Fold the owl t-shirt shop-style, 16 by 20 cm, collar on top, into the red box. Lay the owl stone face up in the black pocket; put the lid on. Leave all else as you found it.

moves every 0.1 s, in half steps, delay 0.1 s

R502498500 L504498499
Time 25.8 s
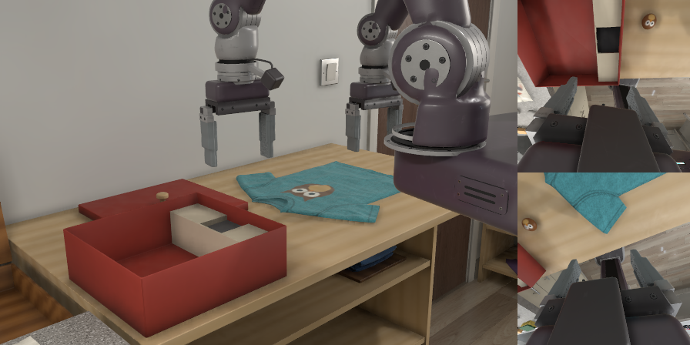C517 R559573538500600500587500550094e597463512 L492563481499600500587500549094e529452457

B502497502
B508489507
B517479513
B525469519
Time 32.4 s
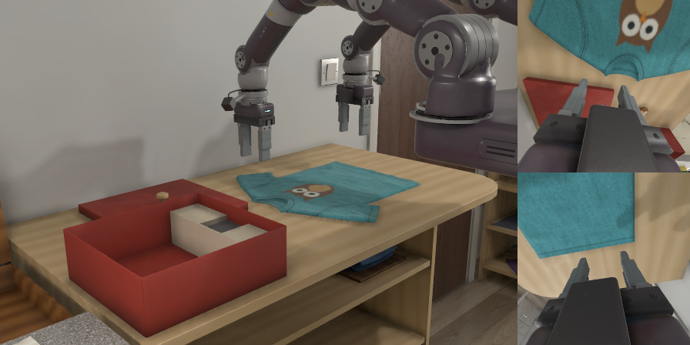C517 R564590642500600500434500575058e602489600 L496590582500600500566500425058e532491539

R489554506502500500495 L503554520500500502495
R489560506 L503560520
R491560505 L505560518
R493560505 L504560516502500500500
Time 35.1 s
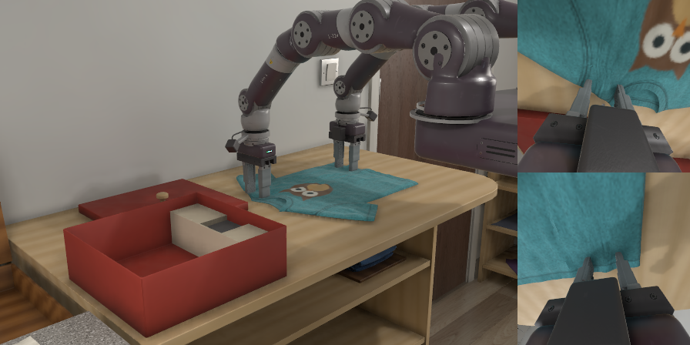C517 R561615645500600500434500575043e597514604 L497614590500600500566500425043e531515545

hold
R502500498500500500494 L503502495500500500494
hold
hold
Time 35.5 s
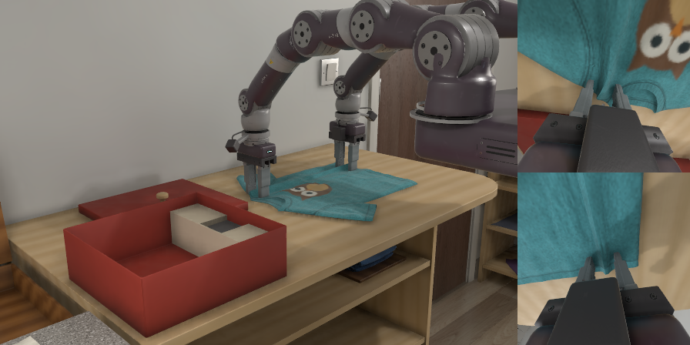C517 R561615645500600500434500575037e597514604 L497614589500600500566500425037e531515545

R502500498500500500494 L502502498500500500494
hold
hold
R502500498500500500493 L502502498500500500493
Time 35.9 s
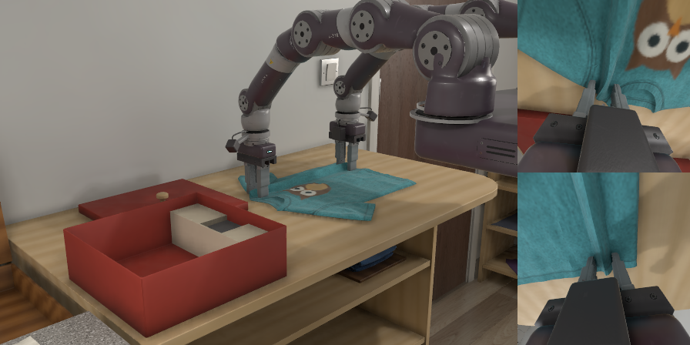C517 R561615645500600500434500575031e597514604 L497614589500600500566500425031e531515545

hold
hold
R502500498500500500494 L502502498500500500494
hold
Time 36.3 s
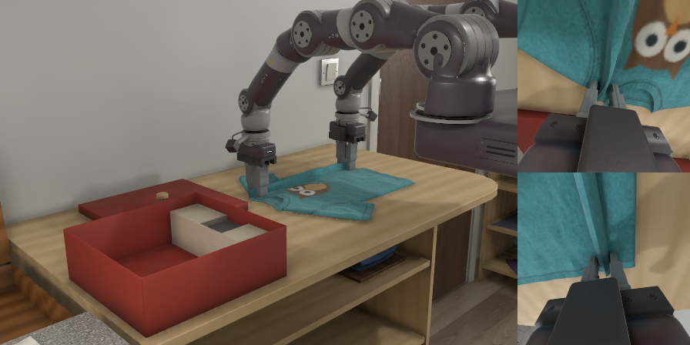C517 R561615645500600500434500575018e597514604 L497614589500600500566500425019e531515545

hold
R500500498500500500494 L502502498500500500493
hold
hold
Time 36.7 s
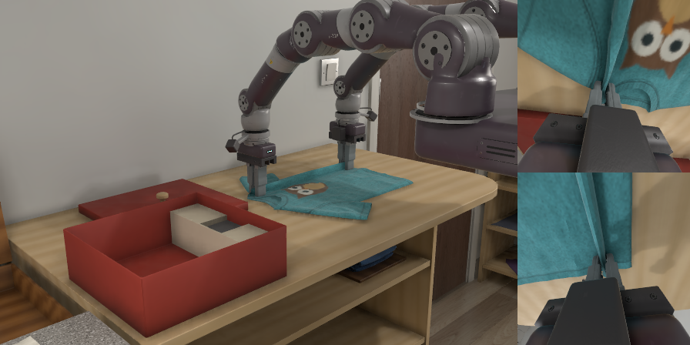C517 R561615645500600500434500575012e597514604 L497614590500600500566500425012e531515545

R502500500500500500496 L502502498500500500496
hold
R502500498500500502497
hold
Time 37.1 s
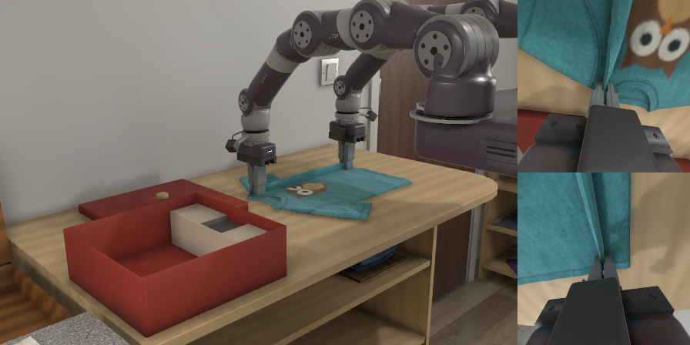C517 R561615645500600500434500575004e597514604 L497614590500600500566500425008e531515545

R502500498500500500504
hold
R502500500500500500495
hold
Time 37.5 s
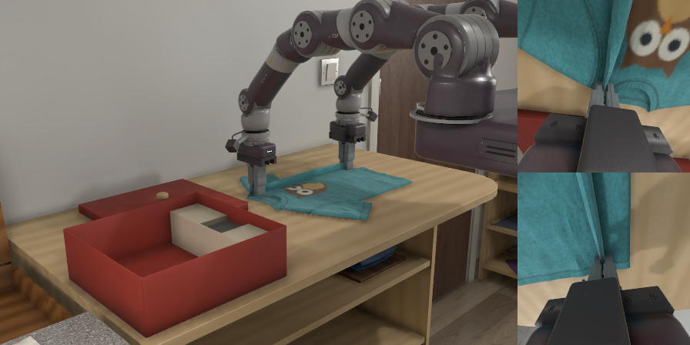C517 R561615645500600500434500575007e597514604 L497614590500600500566500425008e531515545

hold
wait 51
R502486498 L503488495
R502470498 L503472495
R502452498 L503454495500500502495
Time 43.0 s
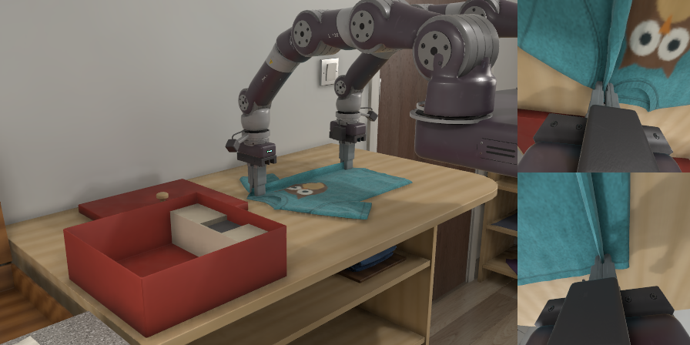C517 R561614645500600500434500575004e597513604 L497613589500600500566500425007e531514545

R503440495502500502500 L503440495503500504500
R505434495505500505500 L503434495505500505500
R504434497509500507500 L503434495507500507500
R502436500509500509500 L502434498509500509500
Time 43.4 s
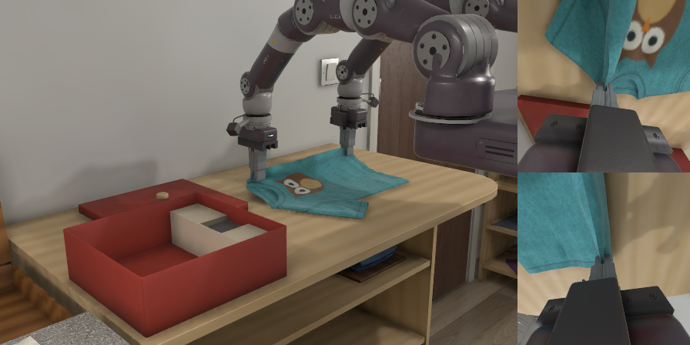C517 R561603644498600502434497575004e599501603 L497602589498600502566503425004e533502544

R502438498509500509500 L500436498511500508500
R502436498512500510500 L500436500512500510500
R502436498512500510500 L502436498510500511500
R502436498512500510500 L502436498510500511500
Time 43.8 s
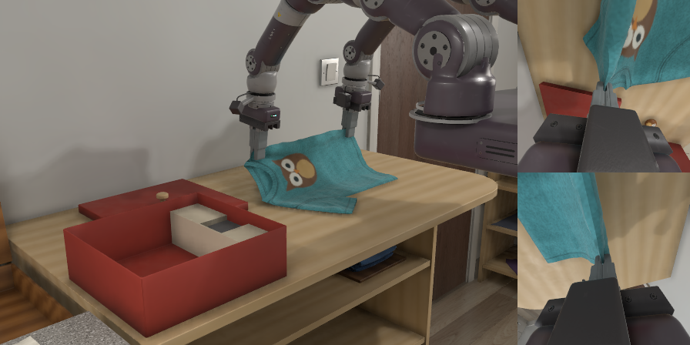C517 R561589644491599510435486575004e602487599 L497589589491599511565514425004e536488540

R502438500511500508500 L502438498511500508500
R500450500509500507500 L502450500509500507500
R500464498505500505500 L500466500507500505500
R500482500503500504500 L500482500503500504500
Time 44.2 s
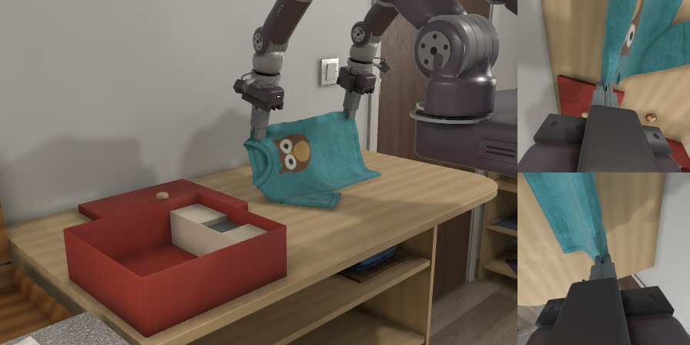C517 R561577644484597518436476573004e606476594 L498576589484597518564524427004e540477535

L500494498
hold
R502498498
hold
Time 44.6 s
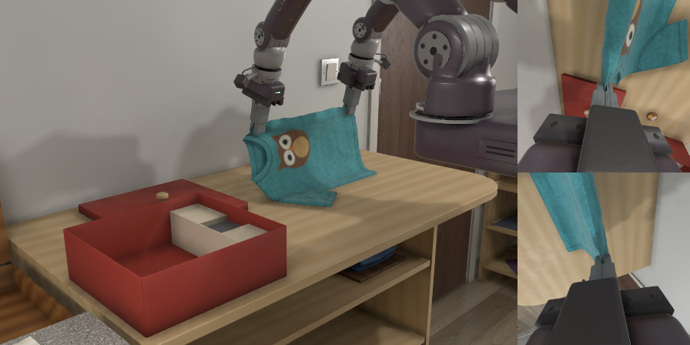C517 R561575645483597519436474573004e607475593 L497574589483597519563526427004e541476534

hold
hold
hold
R498484502505500503500 L498482502503500504500
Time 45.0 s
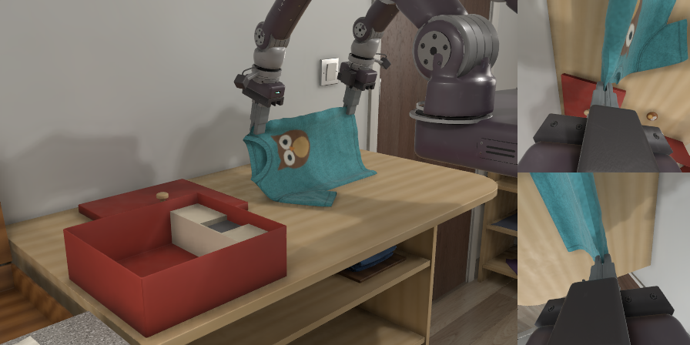C517 R561575644483597519436474573004e607475593 L497574589483597519563526427004e541475534

R497466505507500505500 L497466505507500505500
R495448505507500507500 L495448505509500507500
R493438507509500509500 L493440505509500509500
R493434509511500508500 L491434509509500509500
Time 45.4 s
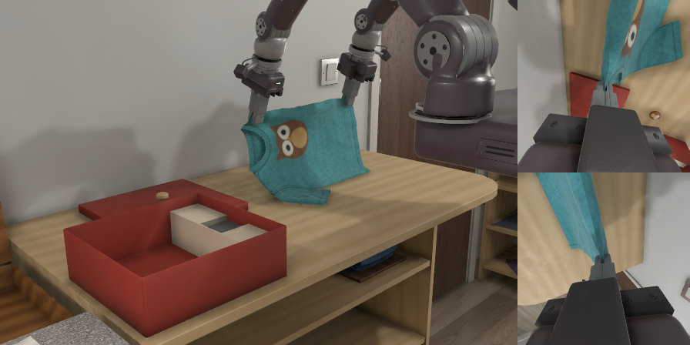C517 R560567646479595523438469571004e609471591 L496566590479595524562532429004e542472532

R491434509511500508500 L492434511509500509500
R491434509509500509500 L490434512510500511500
R491434509510500511500 L491434509512500510500
R491434509512500510500 L491434509511500508500
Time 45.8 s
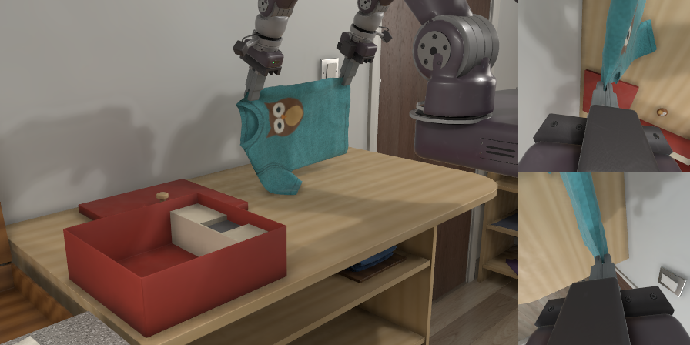C517 R558553648473591531440459569004e613464587 L494552593473591531560541431004e546465528

R491432509512500510500 L491432509511500508500
R491432509511500508500 L491432509512500510500
R493436509509500509500 L491436509510500511500
R495448507507500509500 L493450507507500507500
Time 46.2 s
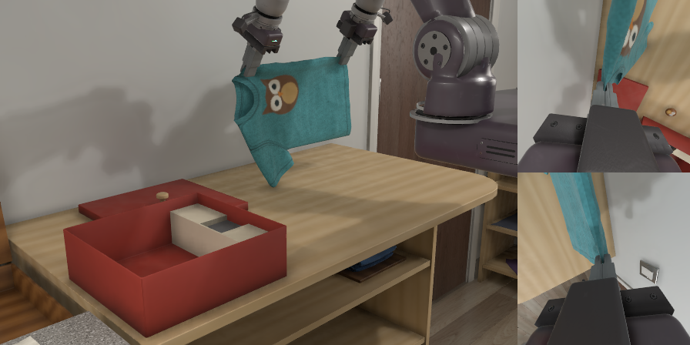C517 R555539651467586538443450565004e616459583 L492538595467586538557551435004e549460523

R497464505505500505500 L497464505507500505500
R498480502505500503500 L498480500
hold
hold
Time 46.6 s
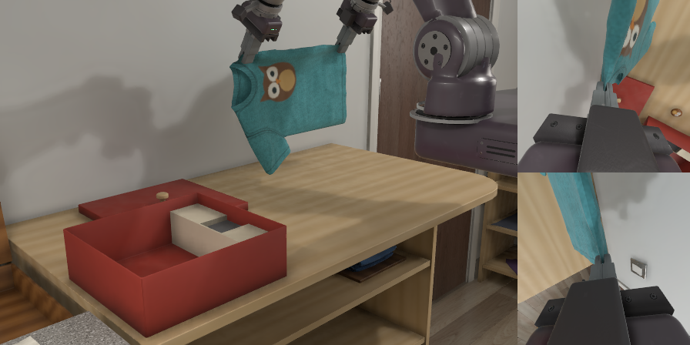C517 R555533652464584541445445563004e619456581 L491532596464584541555554437004e551457521

hold
R502498498
hold
hold
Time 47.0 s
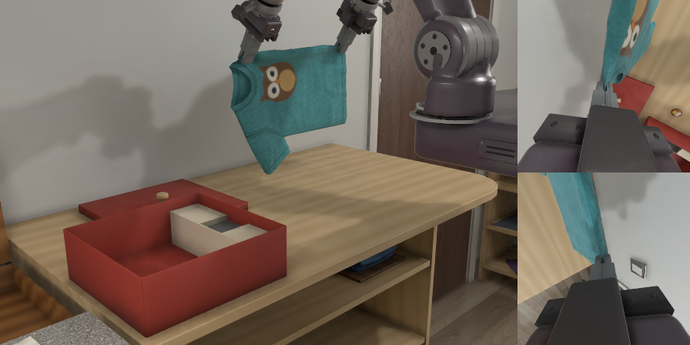C517 R555533652464584541445445563004e619456581 L491532596464584541555554437004e551457521

hold
R505510495 L505508495
R509522491 L509522491
R512534486 L512534486
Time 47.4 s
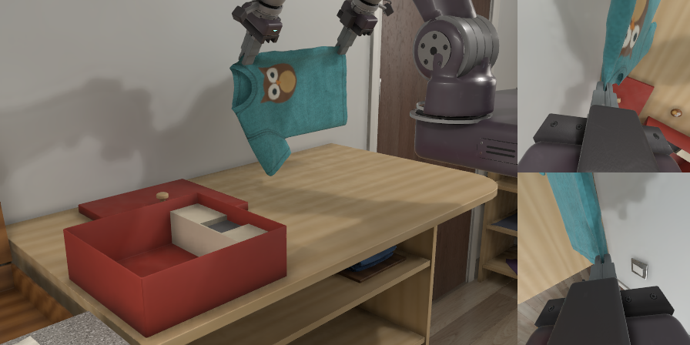C517 R555534651464584541445445563004e619456581 L491534596464584541555555437004e551457521

R515540481 L515540481
R523538476500500500500 L522538474
R528534470 L528534470
R531530467 L529530467
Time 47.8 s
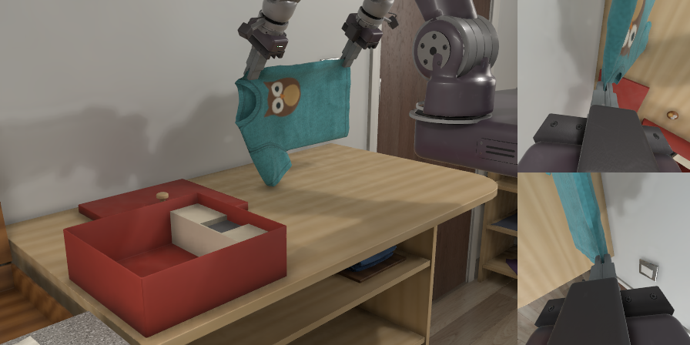C517 R558543647464584541445445563004e619456580 L495542592464584541555555437004e551457521

R531530467 L529530465
R529530467 L529530467
R528532470 L527532468500498502500
R528532470 L528532470
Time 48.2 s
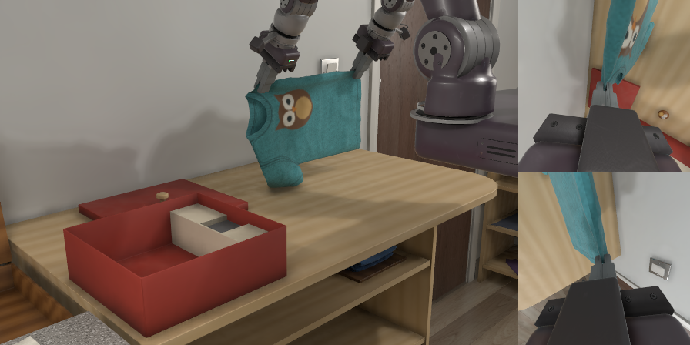C517 R565550640464584541445445563004e621455578 L501549585464584541555555437004e553456518

R528532470 L528532470
R528532470 L527532468
R528534470502500500500 L529534467
R527534468 L529534467
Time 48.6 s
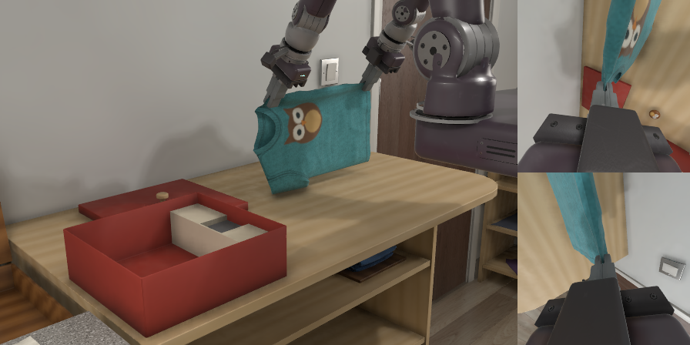C517 R570557634463584540445445563004e622456577 L506557578463583541555555437004e556459515

R527532468 L529534467
R528532470504502499500 L527534468500500502500
R528532472 L526534470
R523528476 L522530474
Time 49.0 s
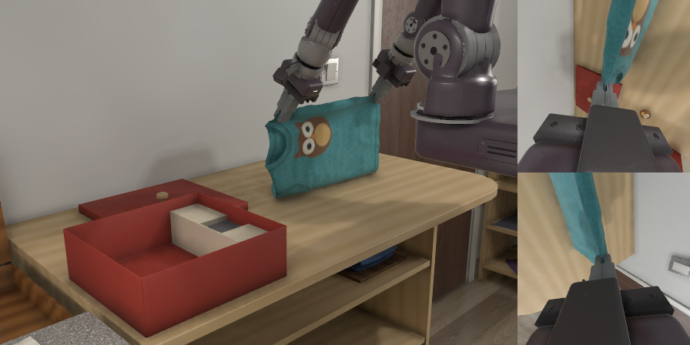C517 R576565627463583542445444562004e624459575 L512564572463583542554556438004e561466509

R516518483 L515520481
R509508491e568578429 L509508491
Re570576429
R502500498e570574429
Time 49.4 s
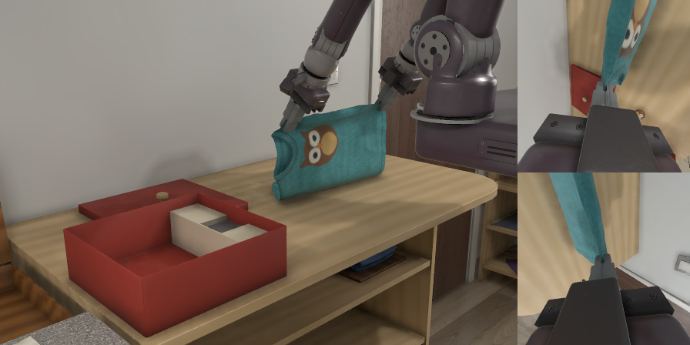C517 R578568625463583542445444562004e623460575 L515568569463583542554556437004e564471505

Re570574429 L502498498502500500500
Re570576429
Re570576429
R501500496500500502500e570576429
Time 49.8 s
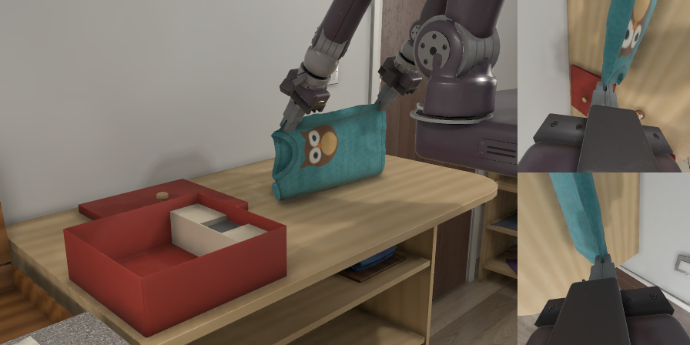C517 R578568625463583542445444562004e623460575 L515568569463583542555556438004e564471505

Re568576429
Re545548453
Re508510489
Re498502500
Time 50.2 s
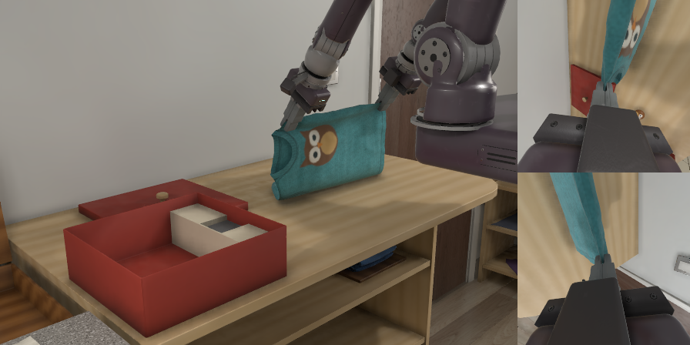C517 R579568624462583541446444562004e632469566 L515567569463583542555556438004e565470505

Re498502498
R500500500e500502498
Re498502498 L500498500
R502498500e496500499
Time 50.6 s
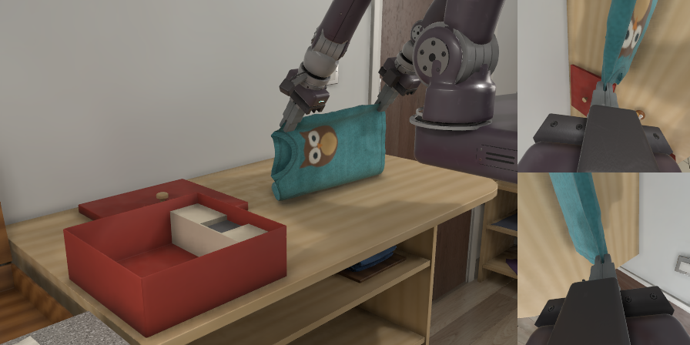C517 R578569625462583541445444562004e632469566 L515568569463583542555556438004e564471505

hold
hold
hold
L500498498
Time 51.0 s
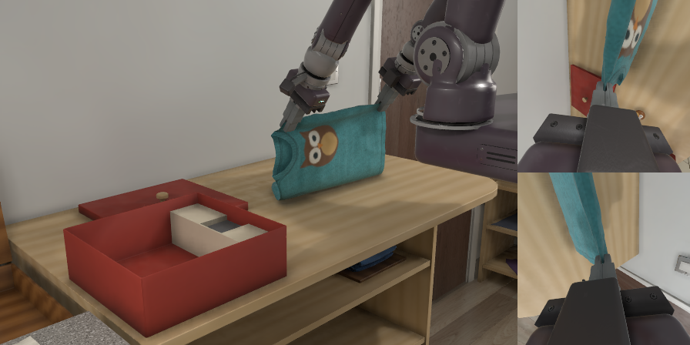C517 R578569625462583541445444562004e632469566 L515568569463583542555556438004e564471505

hold
hold
hold
hold
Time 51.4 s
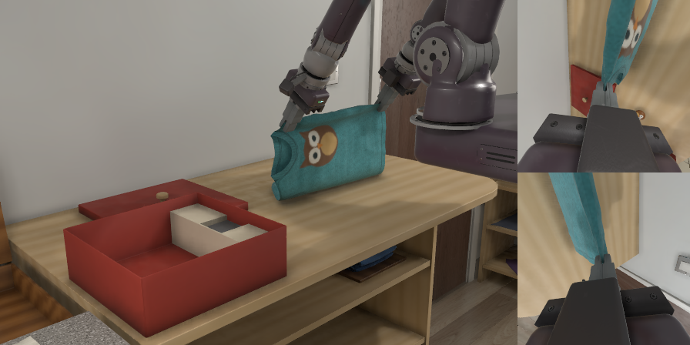C517 R578569625462583541445444562004e631468568 L515568569463583542555556438004e564471505

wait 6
R507506491499502496500 L507506493498500498500
R514516484495502493500e473478524 L514514486495500495500e498502502
R519526477491500491500 L519524479492500489500
R524532472489500492500 L524532472490502487500
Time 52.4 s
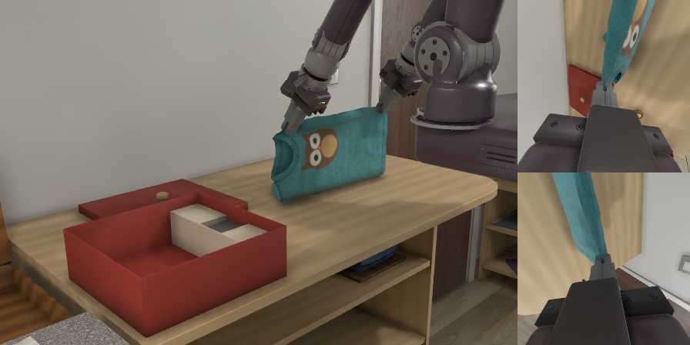C517 R579570623465585540445447564004e628465570 L516570568465584541556554437004e564471506

R528534470488500490500 L528536470490502487500
R528534470488500490500 L528534470490500487500
R526536472489500492500 L526534472490500489500
R526536472491500491500 L526534472491500491500
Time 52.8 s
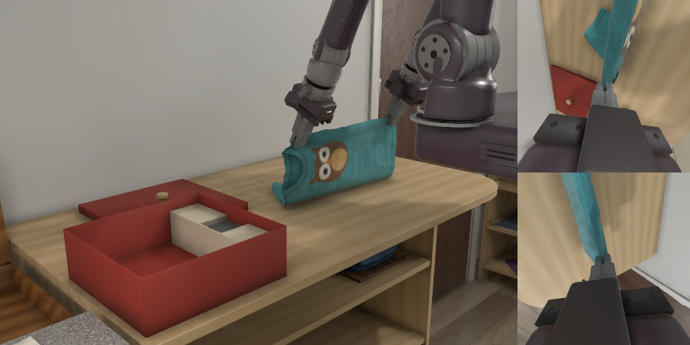C517 R584578617471590533441456568004e626466572 L521577562473590534560544433004e560468511

R526532472493500493500e494512511 L528532470493500493500
R526532472493500495500e488508514 L526532470493500495500
R526532472493498495500e486508516 L526534472493500495500
R526532472493498495500e485508519 L526534472493500493500
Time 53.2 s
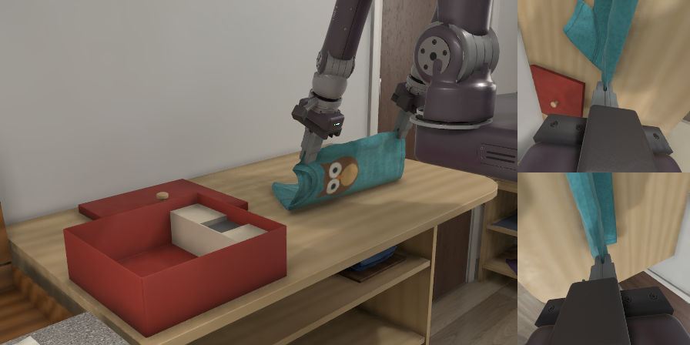C517 R589586612476593527439464570004e625469573 L526585556478593529562536430004e559470512

R526534472493500493500e486514514 L526534472493500493500
R524534472493500493500e484516517 L526534472493500495500
R526534472493500495500e488520514 L526534470493500495500
R526532472493500495500 L526532470493500495500
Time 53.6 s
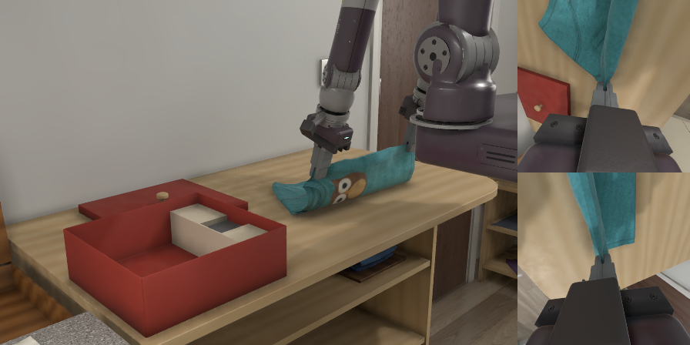C517 R595593606480596522437470572004e621472577 L531592550482595524563530428004e559475513

R526532472493500493500 L526532472493500495500
R526532472495500493500 L524532472493500495500
R526534472495500495500 L524534472493500495500
R524534474493500495500 L524532472495500495500
